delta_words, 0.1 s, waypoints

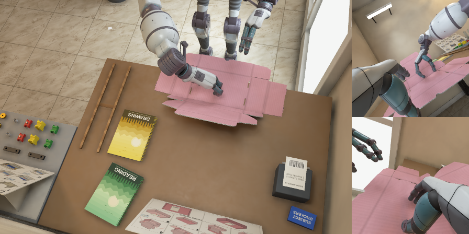R 35 1246 745, 12 97 21, 88 -1 -47, 61, tips 22 17 153, 30 98 155, 6 98 154. L 210 1211 922, -26 76 -59, 30 65 70, 119, tips 25 11 153, 30 -130 153, 5 -130 154. Base. Camera 2087, -8 90 43, 100 8 0

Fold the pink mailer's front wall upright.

R down 11 open 1t500500500i500500500 L down 7 near 3 close 13t496491501i500511501m500508500 B500500500
